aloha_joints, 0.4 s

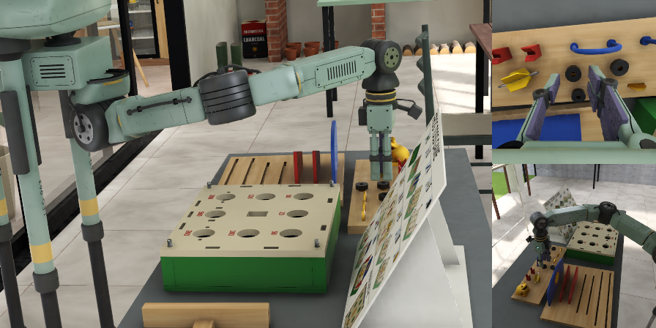R joints 32 103 -90 77 -77 93 49, 819 71 66, 0 0 -100, -7 -100 0, 42. Torso joints 564. Base. Camera 876 -1640 611, -20 94 -29, 98 18 -7
[0.566, 1.800, -1.568, 1.345, -1.350, 1.627, 0.858, 0.35, 0.564, 0.000, 0.000, 0.000]

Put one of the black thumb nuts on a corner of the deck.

[0.569, 1.789, -1.574, 1.353, -1.361, 1.612, 0.847, 0.35, 0.564, 0.000, 0.000, 0.000]
